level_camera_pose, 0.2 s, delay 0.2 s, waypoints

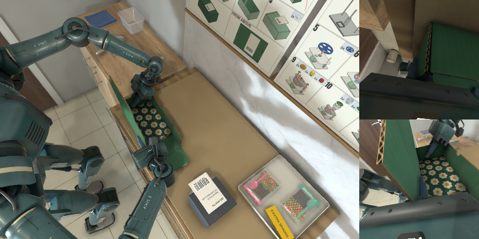R -131 734 369, -48 37 80, 85 -2 52, 3. L -192 774 564, -53 79 -32, 52 0 -85, 10. Base. Camera 815, 2 85 53, 100 -2 0
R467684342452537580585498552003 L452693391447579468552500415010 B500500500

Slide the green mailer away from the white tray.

R468684342453538580586498552013 L452694392447579468552500415000
